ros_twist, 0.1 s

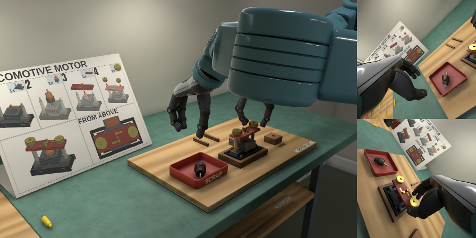R 506 -30 115, 0 -1 -100, 96 28 0, 33, tips 15 23 124, 24 71 125, 6 70 125. L 536 232 170, 0 0 -100, -99 15 0, 42, tips 15 -18 124, 24 -75 125, 7 -75 125. Base. Camera 114 822 472, 57 -74 -36, -79 -61 1

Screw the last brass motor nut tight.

right_twist: {linear: {x: -0.003, y: -0.002, z: -0.003}, angular: {x: -0.01, y: 0.00, z: 1.52}}
right_gripper: {position: 0.033}
right_thumb: {thumb_x: 0.000, thumb_y: 0.000, thumb_z: 0.000}
right_index: {index_x: 0.000, index_y: 0.000, index_z: 0.000}
right_middle: {middle_x: 0.000, middle_y: 0.000, middle_z: 0.000}
left_twist: {linear: {x: 0.000, y: 0.000, z: 0.000}, angular: {x: 0.00, y: 0.00, z: 0.00}}
left_gripper: {position: 0.042}
left_thumb: {thumb_x: 0.000, thumb_y: 0.000, thumb_z: 0.000}
left_index: {index_x: 0.000, index_y: 0.000, index_z: 0.000}
left_middle: {middle_x: 0.000, middle_y: 0.000, middle_z: 0.000}
cmd_vel: {linear: {x: 0.000, y: 0.000}, angular: {z: 0.00}}
